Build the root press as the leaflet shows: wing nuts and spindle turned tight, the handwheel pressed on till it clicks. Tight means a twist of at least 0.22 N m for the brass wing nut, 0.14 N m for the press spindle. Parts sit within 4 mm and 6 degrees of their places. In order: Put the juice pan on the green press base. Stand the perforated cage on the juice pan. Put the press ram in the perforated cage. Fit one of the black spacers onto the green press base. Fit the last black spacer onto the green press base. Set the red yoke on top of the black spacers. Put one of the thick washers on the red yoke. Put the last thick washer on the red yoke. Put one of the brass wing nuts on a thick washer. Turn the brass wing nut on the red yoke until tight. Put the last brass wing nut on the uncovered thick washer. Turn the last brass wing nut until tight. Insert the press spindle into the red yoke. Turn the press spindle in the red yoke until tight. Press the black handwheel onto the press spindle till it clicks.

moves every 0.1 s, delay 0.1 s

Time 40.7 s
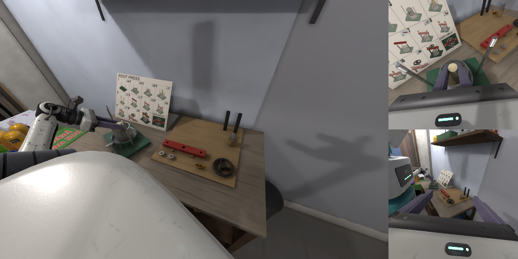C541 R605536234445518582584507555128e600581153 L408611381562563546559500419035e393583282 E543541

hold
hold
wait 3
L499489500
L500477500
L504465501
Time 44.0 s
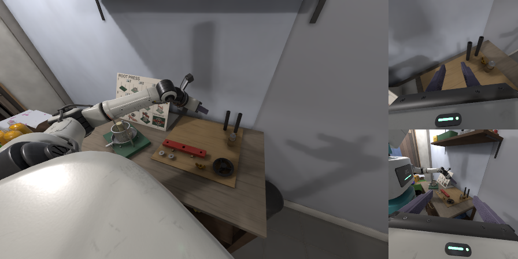C541 R605536234445518582584507555128e600581153 L522595393551565556574500433050e417568326 E543541

L559509505
L556510508
L549514514
L538517517
L525515516
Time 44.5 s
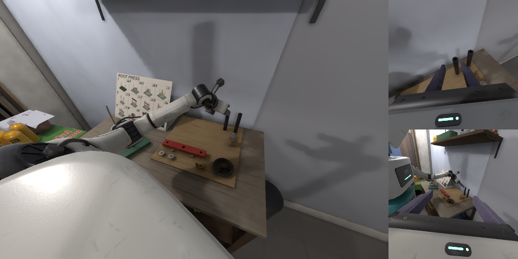C541 R605536234445518582584507555128e600581153 L549602399551565556574500433050e447579330 E543541

L514510512
hold
L500501502
hold
hold
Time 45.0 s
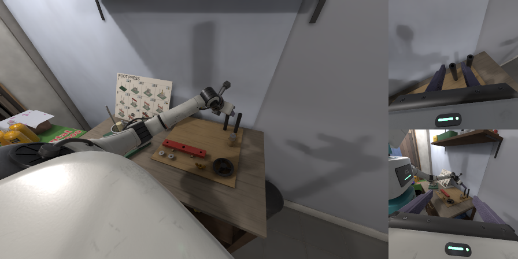C541 R605536234445518582584507555128e600581153 L551604401551565557574500433050e452580330 E543541

hold
hold
L499500500
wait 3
L502507503
L504515505
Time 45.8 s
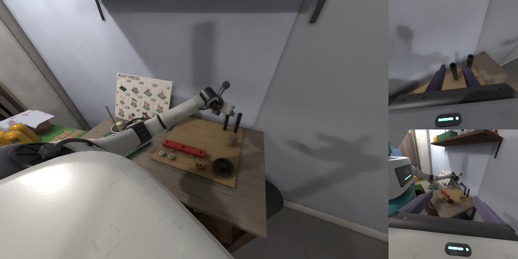C541 R605536234445518582584507555128e600581153 L551605402551564557575500433050e452580330 E543541

L506519506
L506519506
L506517505501500500500
L504515505
L502509503
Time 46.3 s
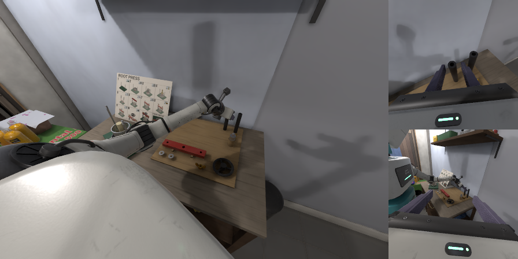C541 R605536234445518582584507555128e600581153 L554614405551564557575500433050e456582328 E543541

hold
L500500500
L500500500500499500460
L500500500500500500460
L500500500500500500460
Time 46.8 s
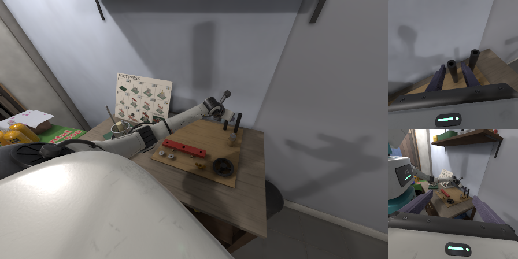C541 R605536234445518582584507555128e600581153 L554615405551564558575500434035e456583328 E543541

L499500500500500500465
L500500500
hold
hold
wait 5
Le497495503
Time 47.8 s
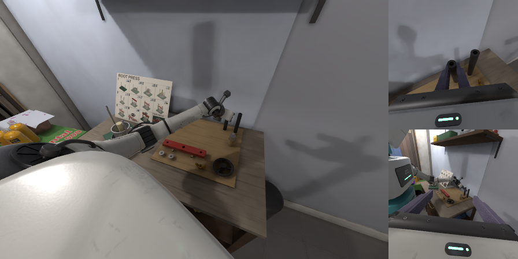C541 R605536234445518582584507555128e600581153 L554615405551564557575500434019e456583328 E543541

Le494488507
Le492484510
Le492482511
Le493481510
Le495481509
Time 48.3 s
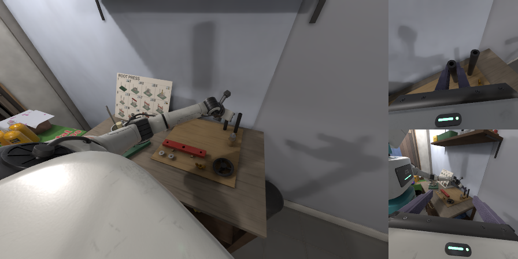C541 R605536234445518582584507555128e600581153 L554616405551564558575500434019e452574333 E543541

Le496482508
Le497482508
Le498486506
hold
hold
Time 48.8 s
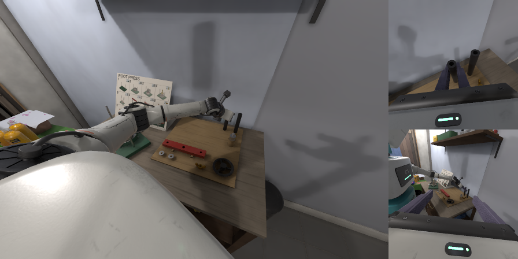C541 R605536234445518582584507555128e600581153 L554616405551564558575500434019e451566337 E543541

L500489500
L499476500
L491464500500499500500
L480459499500497500500
L463463499499495500500
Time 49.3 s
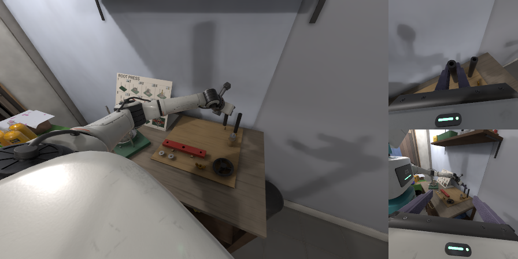C541 R605536234445518582583507555128e600581153 L550601405550564559576500435019e446561338 E543541

L449471499500493500500
L443476499500492499500
L441479499500491500500e454480490
L439482498499490501500e456478487
L438484498499489500500e459479484
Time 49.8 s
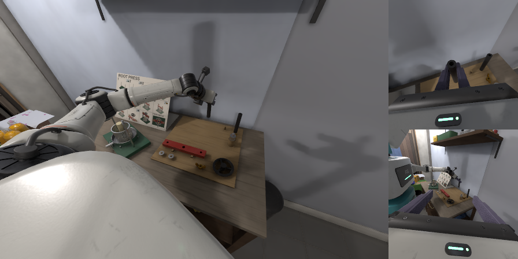C541 R605536234445518582583507555128e600581153 L516587404539564566586500450019e422551334 E543541

L438485499500488500500e460478481
L438485499500488500500
L438484498499488501500
L438485498499487501500
L438484498500487500500
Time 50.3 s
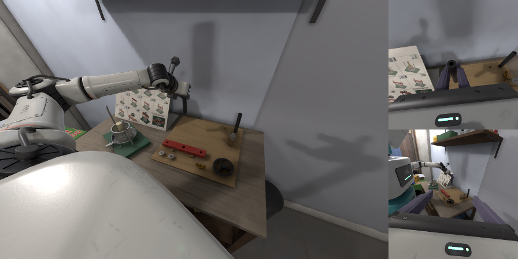C541 R605536234445518582583507555128e600581153 L485579403524564573595500469019e401539321 E543541

L438484498500487500500
L438485498500487500500
L438485498500487500500
L438485497500487501500
L438485497499487501500
